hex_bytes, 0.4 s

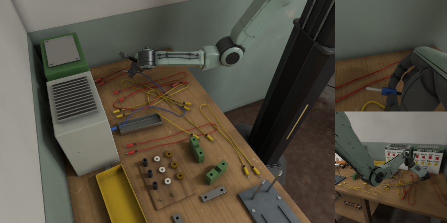R -187 778 971, -48 87 12, 23 0 97, 1, tips 19 40 129, 27 66 131, 8 54 76, -14 52 67. Base. Camera 827, 0 74 67, 100 1 0

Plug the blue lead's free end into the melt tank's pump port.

9B368E9489AC7F751BFEB800800800800800800800800800800800800800800800
